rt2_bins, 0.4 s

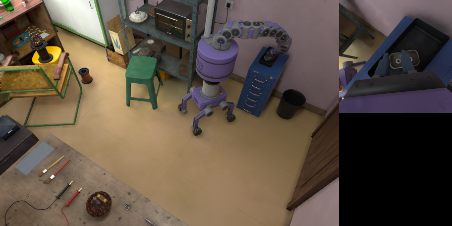R 621 -22 84, 11 66 -74, 98 -18 -1, 32. Base. Camera -1048 -1377 1653, 24 55 -80, 91 -41 -1

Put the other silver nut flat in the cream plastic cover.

0 116 95 183 129 127 128 22 128 128 128
